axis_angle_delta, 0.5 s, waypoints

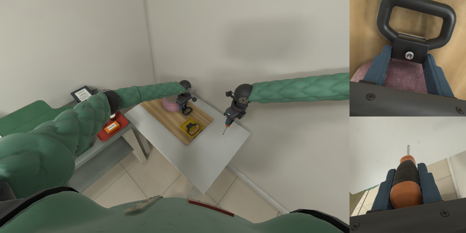R 609 -262 1003, 0 0 -100, 63 -78 0, 29. L 860 -2 797, 0 0 -100, -76 65 0, 45. Base. Head 5 53. Camera 140 2 1662, 58 5 -81, 8 -100 0

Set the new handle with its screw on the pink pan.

right position: 0.0 0.0 0.0; gripper: 0.0
left position: 0.0 -0.1 0.0; rotation: -0.61 -0.80 0.03 0.1; gripper: 5.7
base: 0.0 0.0 0.0
head: -0.1 -0.1
